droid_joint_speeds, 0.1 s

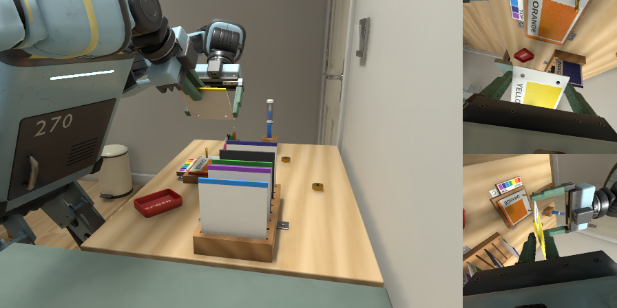R joints 133 30 -85 120 -84 47 -92, 414 64 225, 10 73 -68, -14 68 72, 17. L joints 145 66 -108 133 114 -43 -19, 410 133 169, 15 -69 -71, 98 20 0, 104. Torso joints 359. Base. Camera 755 -526 320, -39 86 -33, 91 40 -2

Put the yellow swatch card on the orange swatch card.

[0.01, 0.03, 0.02, 0.02, 0.03, 0.02, -0.01, 0.84, -0.01, 0.03, -0.01, 0.04, -0.04, 0.01, 0.01, 0.15, 0.000, 0.000, 0.000, 0.00]
